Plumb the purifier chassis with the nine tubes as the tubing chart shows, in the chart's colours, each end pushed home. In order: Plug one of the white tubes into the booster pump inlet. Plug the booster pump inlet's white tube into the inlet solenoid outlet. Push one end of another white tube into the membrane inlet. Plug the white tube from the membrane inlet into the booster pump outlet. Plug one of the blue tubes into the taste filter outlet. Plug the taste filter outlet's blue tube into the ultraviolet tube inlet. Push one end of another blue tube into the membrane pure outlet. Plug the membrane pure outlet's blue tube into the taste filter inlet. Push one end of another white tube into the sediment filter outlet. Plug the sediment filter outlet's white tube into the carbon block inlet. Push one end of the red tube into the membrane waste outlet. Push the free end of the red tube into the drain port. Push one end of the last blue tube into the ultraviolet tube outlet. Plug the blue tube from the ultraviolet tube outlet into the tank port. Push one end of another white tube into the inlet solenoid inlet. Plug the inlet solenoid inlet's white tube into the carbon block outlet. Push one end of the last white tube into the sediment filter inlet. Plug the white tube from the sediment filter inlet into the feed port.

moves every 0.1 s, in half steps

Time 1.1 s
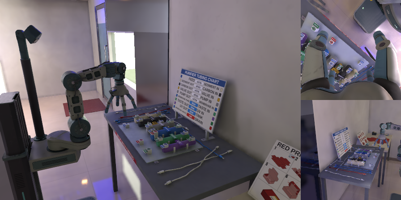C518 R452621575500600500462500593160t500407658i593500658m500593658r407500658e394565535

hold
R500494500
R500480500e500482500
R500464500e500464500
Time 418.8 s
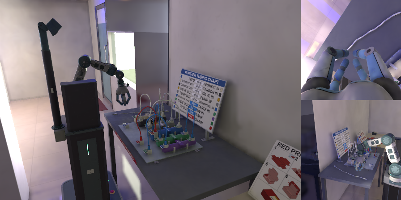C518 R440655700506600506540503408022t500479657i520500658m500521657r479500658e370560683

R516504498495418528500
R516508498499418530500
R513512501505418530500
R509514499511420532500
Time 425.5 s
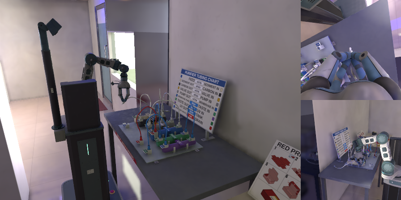C518 R444642686503596472567519571004t500490659i509500660m500514657r487500657e378557689

R580468446486512434500
R582474440495520438500
R583478434504526441500
R576482423512530449500
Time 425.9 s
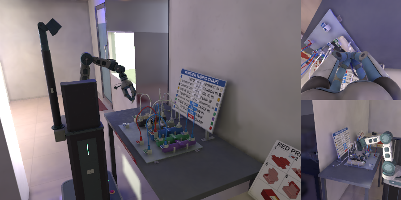C518 R462636673540585465579488561004t500490659i509500660m500514657r487500657e372556686

R564490411516534455500
R535510402519536464500
R508530404519532473500
R490546429516526483500
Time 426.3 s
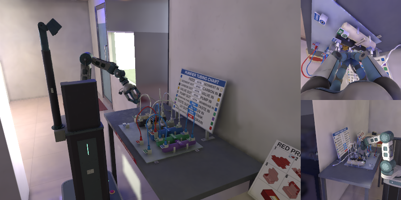C518 R471637653552577463584461537004t500490659i509500660m500514657r487500658e373555683

R483556457510518491500
R489548480506510496500
R495532491503506497500
R498516499
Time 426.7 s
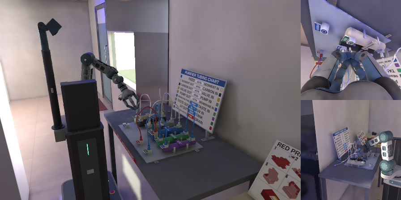C518 R468647647552577462585455526004t500490659i509500660m500514657r487500658e377556682

hold
hold
hold
hold
hold
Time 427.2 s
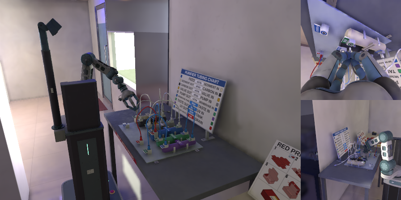C518 R468647647552577462585455526004t500490659i509500660m500514657r487500658e377556682

R500504500503500497500
R500508500507500494500
R499510497507500494500
R499510497505500493500
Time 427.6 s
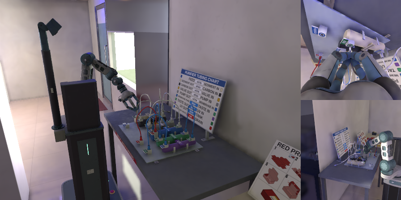C518 R468649647554576465584451525004t500490659i509500660m500514657r487500658e377556681

R500510500
R499512502
R500512500
R500512500
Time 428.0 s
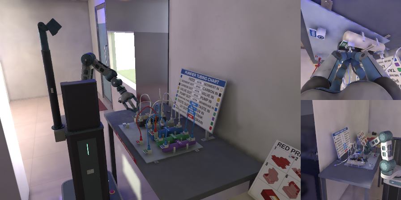C518 R469651647556576466583450524004t500490659i509500660m500514657r487500658e378556681

R500510500
R498512499
R498514499
R497514501
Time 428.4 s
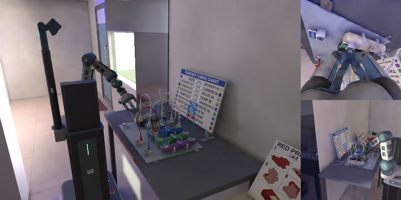C518 R469653647556575466583449524004t500490659i509500660m500514657r487500658e380556681

hold
R500500500500500500500
hold
R500500500
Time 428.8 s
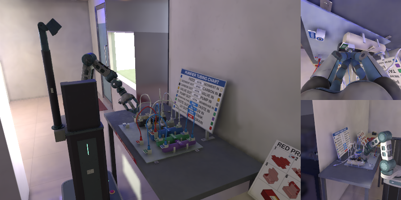C518 R469653647557575465582449524004t500490659i509500660m500514657r487500658e380556681

hold
hold
hold
R500502500501500503500
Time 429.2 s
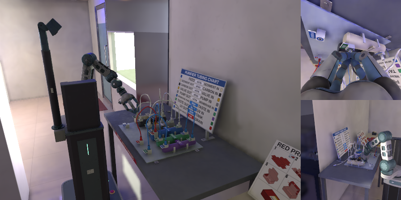C518 R469653647557575465582449524004t500490659i509500660m500514657r487500658e380556681

R499506502
R497512501
R497518501
R497522501
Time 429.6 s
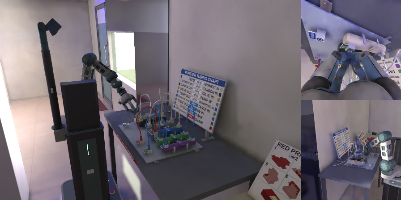C518 R469654647557575465582449524004t500490659i509500660m500514657r486500658e380556681

R497526503m500491496
R497526503
R499520502
hold
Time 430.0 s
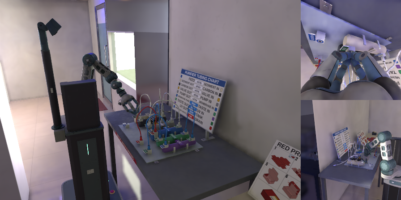C518 R468655647557574465582448524005t500490659i509500660m500514657r486500658e381557681

hold
hold
R502500501501500503500i488500493
R500498500t500504497i494500495m500495497r504500497
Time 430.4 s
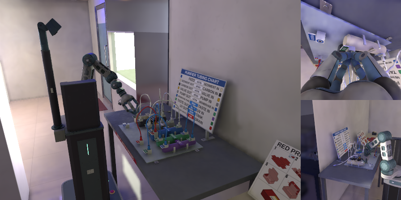C518 R468655647557574465582449524005t500490659i509500660m500514657r486500658e381557681

R501498498503498503500t500495498i504500497m500502499r498500499
R500496500t500490499i510500498m500506500r494500500
R495490502t500490499i510500499m500506500r494500500
R485476509m500506500r494500500
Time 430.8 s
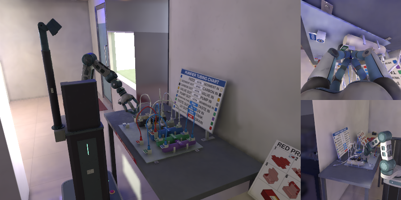C518 R468654647556576466583450524017t500482658i517500657m500518657r482500657e379556681

R467450519500502500500r497500500
R460430529504506500500m500501500r499500500
R485432543521516496500
R520448551535528493500
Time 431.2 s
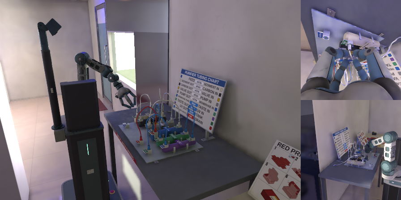C518 R462641654556577468583447516023t500479657i520500658m500521657r479500657e365555682

R554474554546538493500
R573494553552542495500
R579504549553546496500
R579508545553548496500
